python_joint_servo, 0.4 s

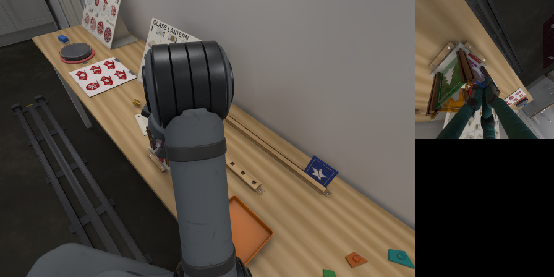R joints 68 -92 32 111 57 21 -92, 529 131 918, 30 44 -84, -81 58 1, 7. Torso joints 730. Base. Camera 81 -139 1490, 64 14 -76, 24 -97 2
arm.servo_j([1.183, -1.611, 0.563, 1.931, 0.999, 0.365, -1.612])
arm.gripper.move(0.007)
torso.move(0.730)
base.move(0.000, 0.000, 0.000)

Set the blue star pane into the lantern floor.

arm.servo_j([1.162, -1.589, 0.552, 1.942, 0.974, 0.369, -1.589])
arm.gripper.move(0.018)
